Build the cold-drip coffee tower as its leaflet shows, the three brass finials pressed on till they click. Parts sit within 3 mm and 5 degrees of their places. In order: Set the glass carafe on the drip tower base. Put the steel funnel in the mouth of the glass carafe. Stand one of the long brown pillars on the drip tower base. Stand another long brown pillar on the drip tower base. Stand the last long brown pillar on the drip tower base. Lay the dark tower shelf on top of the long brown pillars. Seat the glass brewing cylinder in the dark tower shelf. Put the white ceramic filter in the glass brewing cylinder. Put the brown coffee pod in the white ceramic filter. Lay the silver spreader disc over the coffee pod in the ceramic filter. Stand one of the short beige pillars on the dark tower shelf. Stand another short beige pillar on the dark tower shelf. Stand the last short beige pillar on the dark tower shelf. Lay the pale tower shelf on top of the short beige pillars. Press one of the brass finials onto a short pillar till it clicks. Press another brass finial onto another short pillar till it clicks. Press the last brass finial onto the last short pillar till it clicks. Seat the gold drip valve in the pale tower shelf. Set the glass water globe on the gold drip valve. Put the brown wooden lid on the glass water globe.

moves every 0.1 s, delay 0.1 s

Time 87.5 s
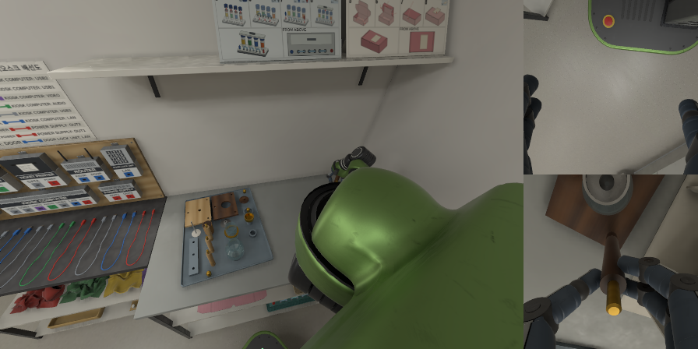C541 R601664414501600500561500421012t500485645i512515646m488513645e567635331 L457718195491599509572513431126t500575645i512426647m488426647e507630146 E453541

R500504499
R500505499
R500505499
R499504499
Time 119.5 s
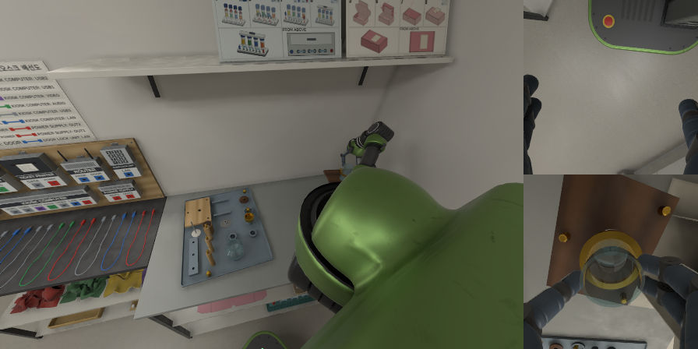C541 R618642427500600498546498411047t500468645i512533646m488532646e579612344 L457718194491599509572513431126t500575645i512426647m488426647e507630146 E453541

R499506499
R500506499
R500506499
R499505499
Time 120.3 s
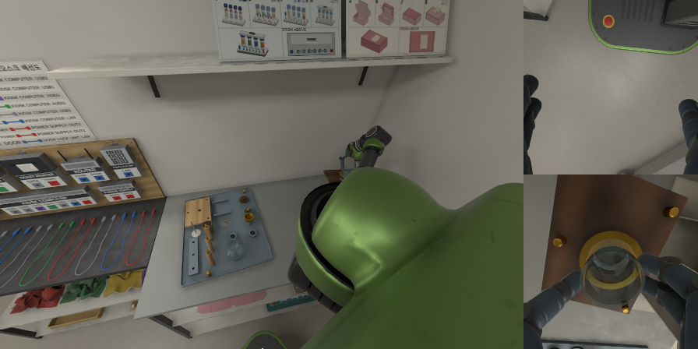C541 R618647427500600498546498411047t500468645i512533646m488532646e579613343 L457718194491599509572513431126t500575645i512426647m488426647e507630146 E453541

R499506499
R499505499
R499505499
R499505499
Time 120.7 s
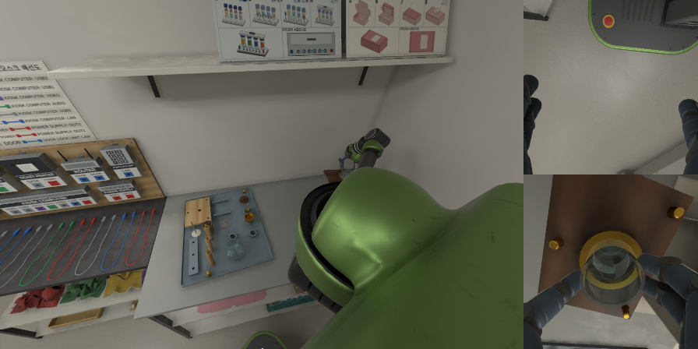C541 R618650426500600498546498411047t500468645i512533646m488532646e578614343 L457718194491599509572513431126t500575645i512426647m488426647e507630146 E453541

R500504499
R500502499
hold
R499500499
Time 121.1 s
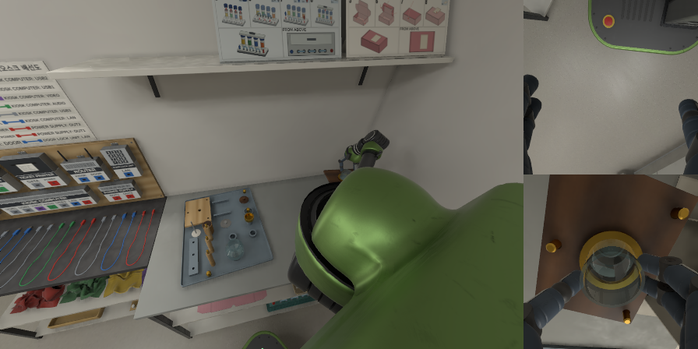C541 R618651427500600498546498411047t500468645i512533646m488532646e578615343 L457718194491599509572513431126t500575645i512426647m488426647e507630146 E453541

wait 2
Rt500507499i500493499m500493499
Rt500499500i500499500m500499500
Rt500498500i500502500m500502500
Rt500498500i500503500m500503500
Rt500497500i500504500m500504500
Rt500492500i500508500m500508500
Rt500492500
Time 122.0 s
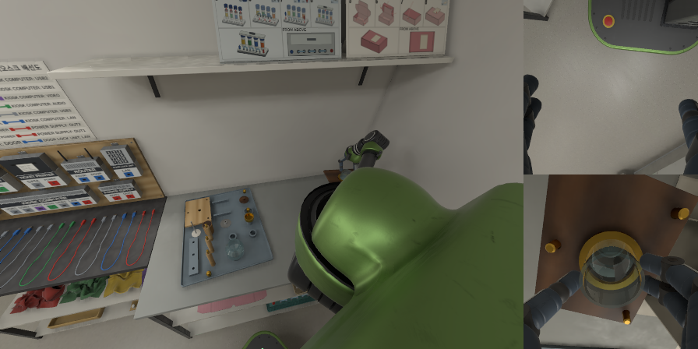C541 R618652427500600498546498411054t500464645i512536647m488535646e578615343 L457718195491599509572513431126t500575645i512426647m488426647e507630146 E453541

Ri500505500
hold
hold
R499494499
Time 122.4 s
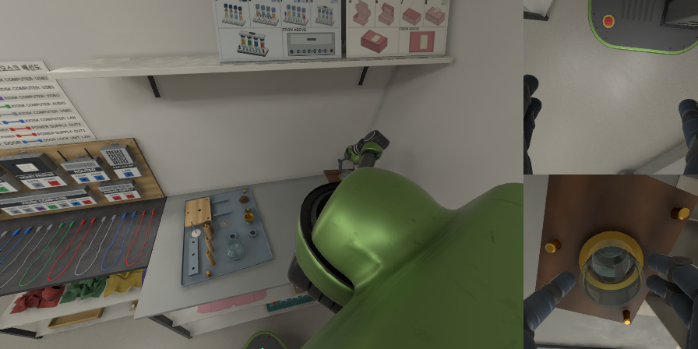C541 R618652427500600498546498411067t500457645i512542647m488541646e578615343 L457718195491599509572513431126t500575645i512426647m488426647e507630146 E453541

R499484499
R497472498
R493463497500499500500
R483465495500498500500t500509500i500492500m500492500
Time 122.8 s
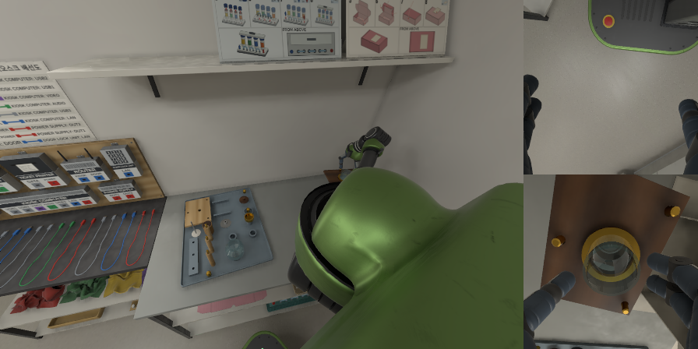C541 R618644426501600499547498412067t500457645i512542647m488542646e578613343 L457718194491599509572513431126t500575645i512426647m488426647e507630146 E453541

R472474492500496500500t500512500i500488500m500488500
R460488488500495500500t500512500i500488500m500488500
R451498486500494500500t500512500i500488500m500488500
R443505484499493501500t500511500i500488500m500488500
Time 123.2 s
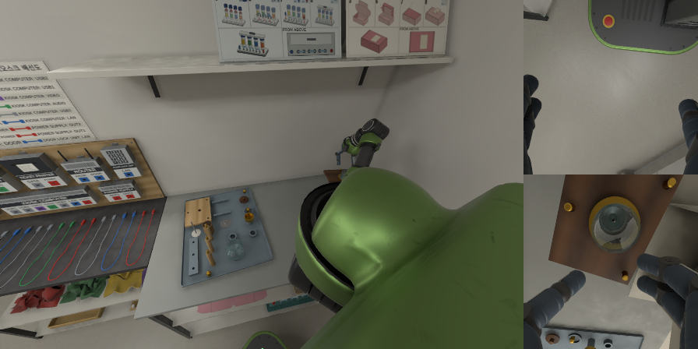C541 R606638423501600499551499414043t500470645i512530647m488530647e573620342 L457718195491599509572513431126t500575645i512426647m488426647e507630146 E453541

R439507483499493501500t500511500i500488500m500488500
R437508482500492500500t500506499i500495499m500495499
R436508482500492500500t500501500i500497500m500498500
R435508481500492500500t500504499i500496499m500496499
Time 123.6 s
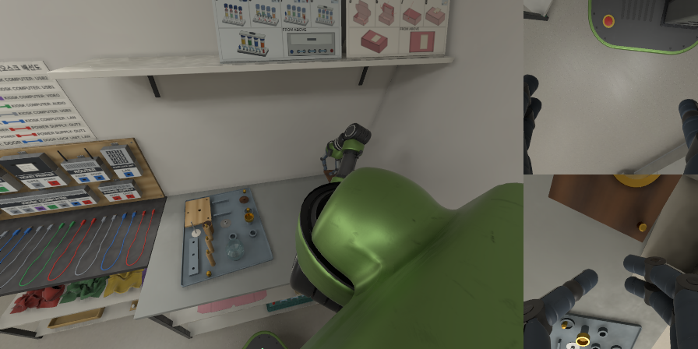C541 R584641417501600499559499419024t500479645i512520646m488520646e562631338 L457718194491599509572513431126t500575645i512426647m488426647e507630146 E453541

R435508482499492501500t500512496i500489497m500489497
R436508481499492501500t500501500i500499500m500499500
R436508482499492501500t500506498i500494498m500495498
R436508481500492501500t500494503i500504502m500504502
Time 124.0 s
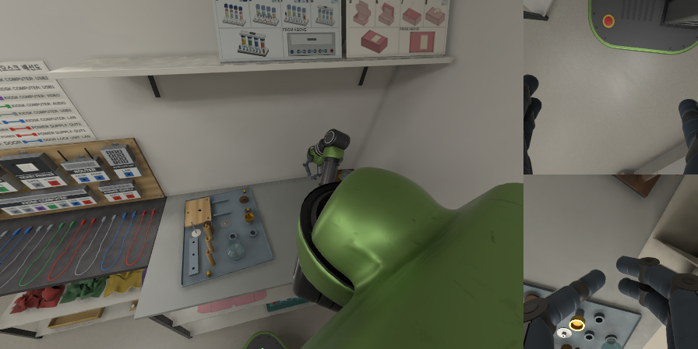C541 R561644411501600499567499426014t500484643i512515645m488515645e551640333 L457718195491599509572513431126t500575645i512426647m488426647e507630146 E453541

R436508482500492501500
R436508482500493500500
R436507482500493500500t500498501
R436508481500492500500
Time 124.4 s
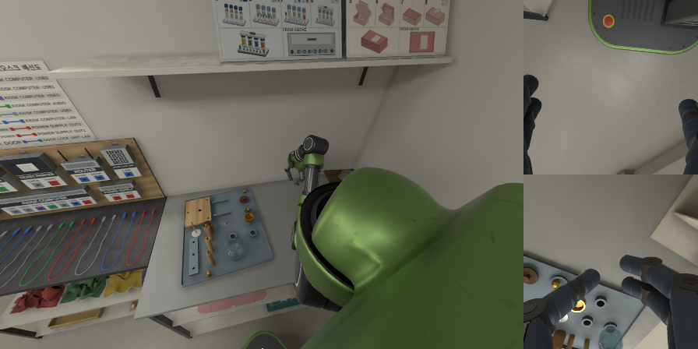C541 R539647406501600499573499432020t500481645i512517647m488517647e540646328 L457718195491599509572513431126t500575645i512426647m488426647e507630146 E453541

R436507481500492501500
R436508481500492501500
R436507481500492501500
R436508481500492501500
